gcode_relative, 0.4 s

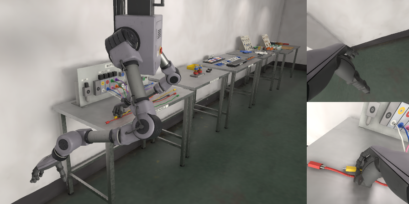R 249 -394 0, 18 28 -94, 79 -62 -3, 0, tips 15 35 108, 21 52 110, 5 44 71, -11 41 64, -27 37 57. L 312 391 64, 0 0 -100, -100 0 0, 96, tips 15 12 123, 26 -105 124, 5 -106 125, -16 -106 122, -40 -102 103. Base. Camera -229 1215 764, 12 -93 -36, -99 -14 2

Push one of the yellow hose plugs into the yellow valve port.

T1 G91 G1 X-4.2 Y-10.0 Z44.9 A0.2 B0.1 C-11.1 S0.0
T1 M100 (thumb) -1.0 -5.1 2.4
T1 M100 (index) 0.9 4.4 3.1
T1 M100 (middle) 0.0 0.1 -4.0
T1 M100 (ring) -0.2 0.7 -4.3
T1 M100 (little) -0.1 0.0 -2.2
M100 (base) -0.2 0.2 0.0
